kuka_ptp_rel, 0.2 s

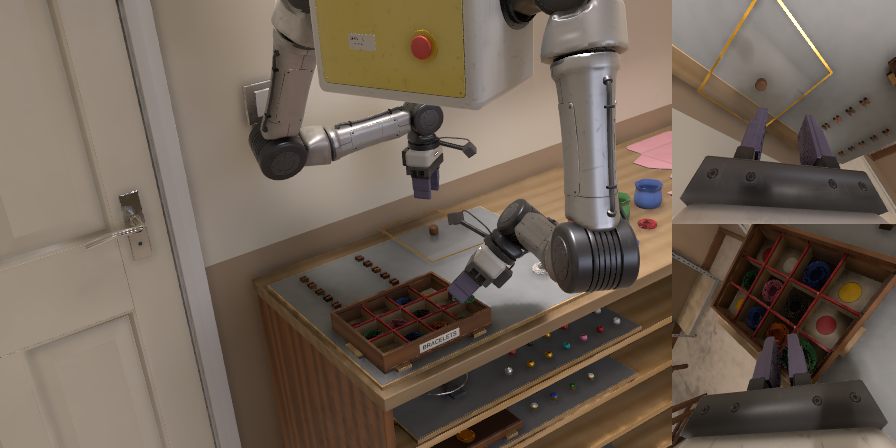R joints -21 16 -42 104 43 -79 106, 71 -4 89, -46 53 -71, 88 40 -27, 13. L joints -4 28 -26 112 23 -95 -45, 330 234 150, 0 0 -100, -98 -21 0, 40. Torso joints 602. Base. Camera -1022 -697 864, 67 60 -43, 63 -77 -11

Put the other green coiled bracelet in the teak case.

R: PTP_REL {A1 0.45, A2 -0.45, A3 0.02, A4 -2.36, A5 0.25, A6 1.18, A7 -1.34}
R: GRIP(6.5)
L: PTP_REL {A1 0.05, A2 0.02, A3 0.03, A4 -0.01, A5 0.03, A6 -0.02, A7 -0.03}
